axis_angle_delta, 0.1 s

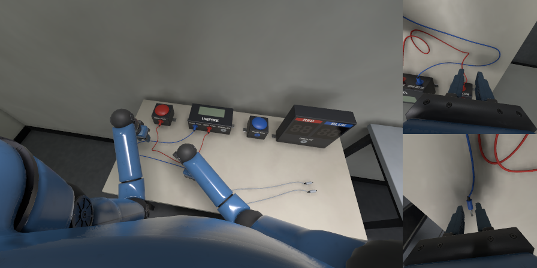R 358 75 45, -4 -17 -98, 97 -24 0, 28. L 463 349 143, 21 0 -98, 1 100 0, 28. Base. Camera 97 12 869, 51 9 -85, 17 -99 0

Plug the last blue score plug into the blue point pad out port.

right position: 0.0 0.0 -2.2; rotation: 0.04 -0.16 -0.99 0.9
left position: 0.0 0.0 0.0
base: 0.0 0.0 0.0
